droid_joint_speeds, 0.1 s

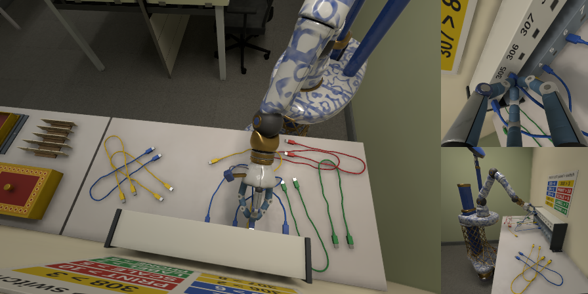R joints -8 27 -6 116 129 25 37, 656 104 991, 75 33 -57, -51 -26 -82, 7, tips 0 -8 147, 12 7 147, -11 6 147. Torso joints 526. Base. Camera 742 92 1566, -32 -28 -90, -56 83 -5

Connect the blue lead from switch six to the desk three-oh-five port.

[0.00, 0.00, 0.00, 0.00, 0.00, 0.00, 0.00, 0.99, 0.000, 0.000, 0.000, 0.000, 0.000, 0.000, 0.009, -0.009, -0.006, 0.000, 0.000, 0.000, 0.00]
